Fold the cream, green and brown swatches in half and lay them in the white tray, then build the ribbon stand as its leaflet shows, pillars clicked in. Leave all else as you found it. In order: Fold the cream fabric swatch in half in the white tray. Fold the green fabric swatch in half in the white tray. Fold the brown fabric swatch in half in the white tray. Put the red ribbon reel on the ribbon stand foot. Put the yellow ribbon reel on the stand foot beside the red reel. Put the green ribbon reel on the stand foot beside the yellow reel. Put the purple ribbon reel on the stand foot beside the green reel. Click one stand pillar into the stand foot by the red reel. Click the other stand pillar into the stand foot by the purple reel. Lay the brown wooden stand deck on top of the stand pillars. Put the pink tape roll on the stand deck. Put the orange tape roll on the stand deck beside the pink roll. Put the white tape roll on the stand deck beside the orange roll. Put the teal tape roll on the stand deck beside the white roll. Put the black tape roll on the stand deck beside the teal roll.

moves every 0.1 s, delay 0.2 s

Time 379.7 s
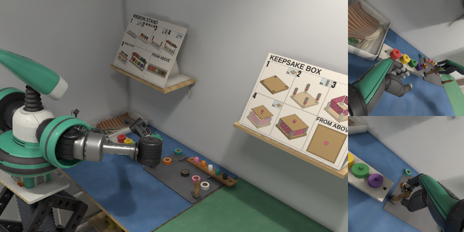C527 R476757657499600501570500571012t515533624i525560625m506560625r490542556l478542551e479693556 L409762685571524433439473425022t515472624i521434626m504434625r487434622l473432609e307755633

hold
R499490501
R498479503
R496467506e501486505
R492463511e501483510
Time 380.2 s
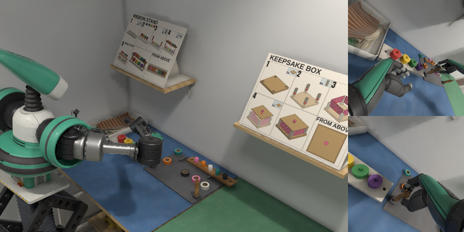C527 R476755657499600501570500571012t515533624i525560625m506560625r490542556l478542551e479691556 L409762685571524433439473425022t515472624i521434626m504434625r487434622l473432609e307755633

R482473522
R473489532
R468499538499499500500t504531487i495482493r500501500
R468500539
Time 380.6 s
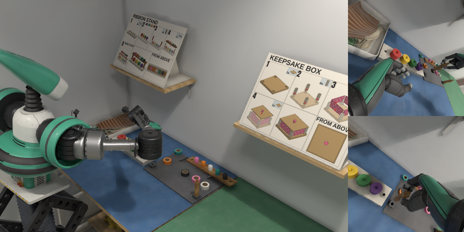C527 R471743663499600501570500571012t515533624i525560625m506560625r490542556l478542551e479687565 L409762684571524433439473425022t515472624i521434626m504434625r487434622l473432609e307756633

R467499538e485500545
R467499538e482500544
R467499538e480500542
R467501538e477502541
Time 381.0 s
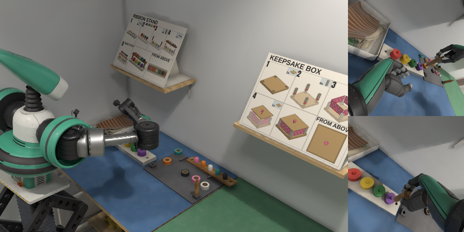C527 R458743679500600500570501572013t516532624i522561626m506559625r490543556l478542551e473688584 L409762685571524433439473425022t515472624i521434626m504434625r487434622l473432609e307755633

R468500539e474502540
R468499539501499500500e471502538
R467499538e468502537
R467499538t502531486i498480492e464501536
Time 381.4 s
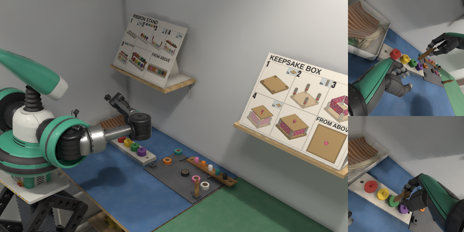C527 R445743695500600500570500572013t516532624i522562626m506559625r490543556l478542551e463689600 L409762685571524433439473425022t515472624i521434626m504434625r487434622l473432609e307756633

R467502538e460503534
R468505537e457504531
R471512533500500500500
R476518527
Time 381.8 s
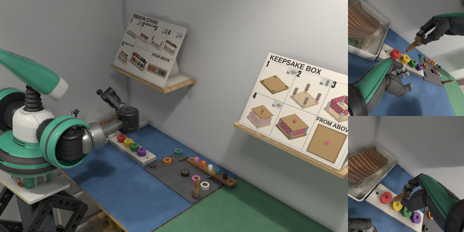C527 R432743710500600500569500572013t516532624i522561626m506559625r490543556l478542551e447690614 L409762685571524433439473425022t515472624i521434626m504434625r487434622l473432609e307755633

R485523516
R495523506
R501515500t501530487
hold
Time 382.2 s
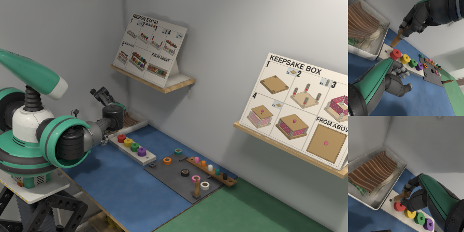C527 R423751720500600499569501572013t516532624i522561626m506559625r490543556l478542551e434694620 L409762685571524433439473425022t515472624i521434626m504434625r487434622l473432609e307756633

hold
R500500500
hold
hold
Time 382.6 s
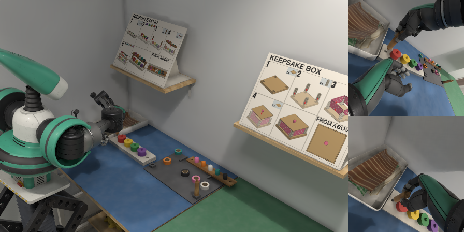C527 R423753720500600500569500572013t515532624i522561626m506560625r490543556l478542551e434695620 L409762685571524433439473425022t515472624i521434626m504434625r487434622l473432609e307756633

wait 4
R500501500
R500503500501500500500
R499506499501500499500
R499507499502500499500
R499506499501500499500
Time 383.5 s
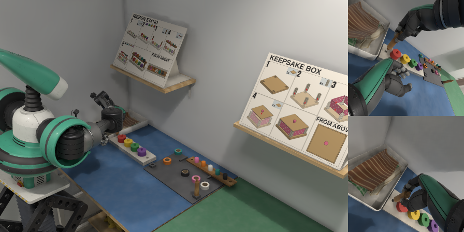C527 R423754720500600501569499572013t515532624i522561626m506560625r490543556l478542551e434696620 L409762685571524433439473425022t515472624i521434626m504434625r487434622l473432609e307756633

R500504499501500499500e500508499
R499502500
Rt500530487
hold
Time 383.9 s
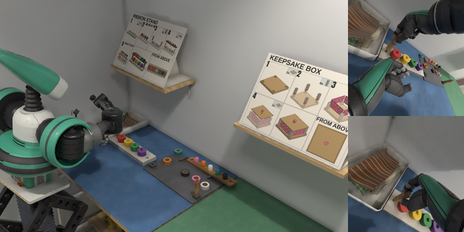C527 R423756720502600502569497572013t515532624i522561626m506560625r490543556l478542551e434698620 L409762685571524433439473425022t515472624i521434626m504434625r487434622l473432609e307755633

hold
hold
hold
hold
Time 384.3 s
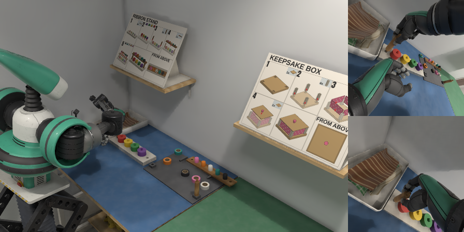C527 R423757720502600502569497572013t513532624i522561626m506560625r490543556l478542551e434698620 L409762685571524433439473425022t515472624i521434626m504434625r487434622l473432609e307755633

hold
hold
R500501500t504530487i499482492
R500503500
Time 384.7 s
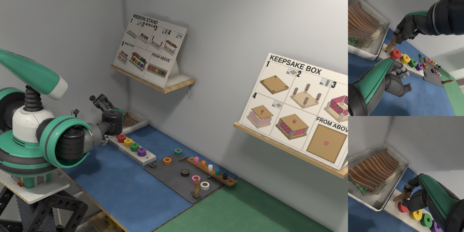C527 R423757720502600502569497572013t513532624i522560625m506560625r490543556l478542551e434698620 L409762685571524433439473425022t515472624i521434626m504434625r487434622l473432609e307755633

R500505499
R500505499
R500504500t506531487i495485494
R500504500
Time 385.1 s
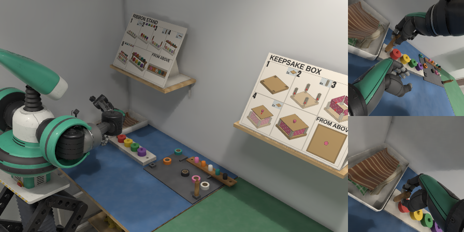C527 R423758720502600502569497572012t512532624i526558625m506560625r490543556l478542551e434699620 L409762685571524433439473425022t515472624i521434626m504434625r487434622l473432609e307755633

hold
hold
hold
R500501500
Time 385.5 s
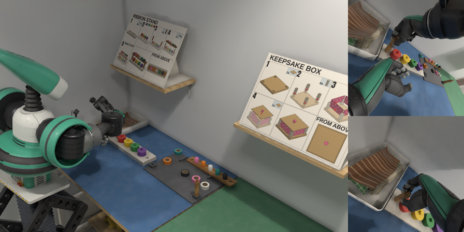C527 R423760720502600502569497573012t513532624i524559625m506560625r490543556l478542551e434700620 L409762685571524433439473425022t515472624i521434626m504434625r487434622l473432609e307755633

R500503500
R499504500t507531487i496483493
R499504500
hold
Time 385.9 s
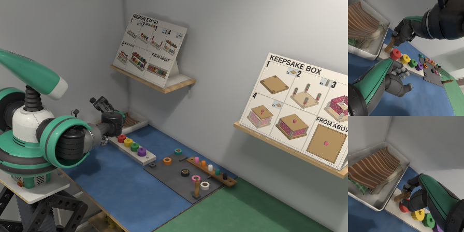C527 R423760720502600502569497573012t513532624i524559625m506560625r490543556l478542551e433700620 L409762685571524433439473425022t515472624i521434626m504434625r487434622l473432609e307755633

hold
hold
hold
hold
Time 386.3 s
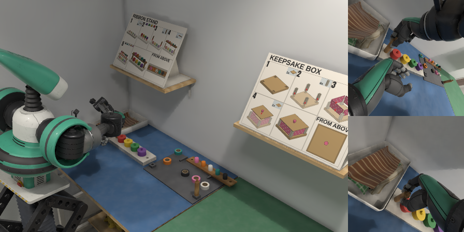C527 R423761720502600503569497573013t515532624i522560625m506559625r490543556l478542551e433700620 L409762685571524433439473425022t515472624i521434626m504434625r487434622l473432609e307755633

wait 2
R500501500
R500502500
R500503500t503531486i498482492
R500504499
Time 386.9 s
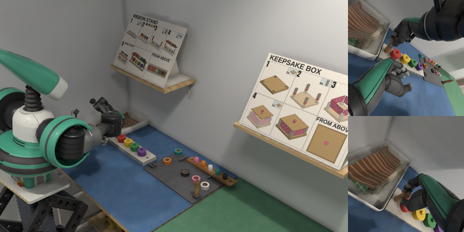C527 R423761720502600503569497573013t516532624i523560625m506559625r490543556l478542551e433700620 L409762685571524433439473425022t515472624i521434626m504434625r487434622l473432609e307755633

hold
hold
hold
hold
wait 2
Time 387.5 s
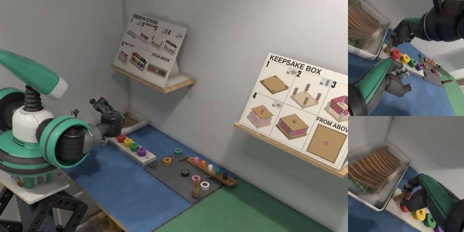C527 R423761720502600503569497573013t515532624i524560625m506559625r490543556l478542551e433701620 L409762684571524433439473425022t515472624i521434626m504434625r487434622l473432609e307755633

hold
hold
R500504500
R500505500
R500506500
R500507500
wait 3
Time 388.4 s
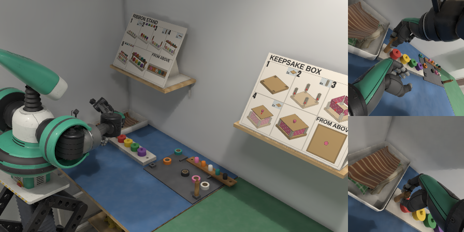C527 R423761720502600503569496573013t515532624i524560625m506559625r490543556l478542551e433701620 L409762684571524433439473425022t515472624i521434626m504434625r487434622l473432609e307755633

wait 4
R500507499
R500508499
R500509499
R500510499
hold
hold
Rt502531487
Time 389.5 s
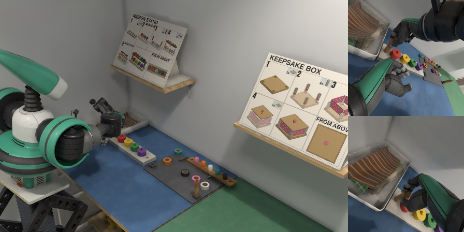C527 R423762720502600503569496573013t515532624i524560625m506559625r490543556l478542551e433701620 L409762684571524433439473425022t515472624i521434626m504434625r487434622l473432609e307755633

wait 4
R500510500
hold
R500511500t504532486i497484494e498509499
Re498511498
R500512500
hold
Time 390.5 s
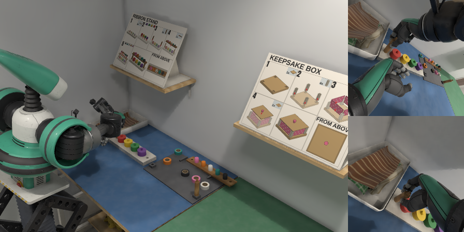C527 R423762720502600503569496573013t515532624i524560625m506559625r490543556l478542551e433702619 L409762684571524433439474425022t515472624i521434626m504434625r487434622l473432609e307756633

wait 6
R500512500
R500513500
R500514500
hold
hold
R500514500
hold
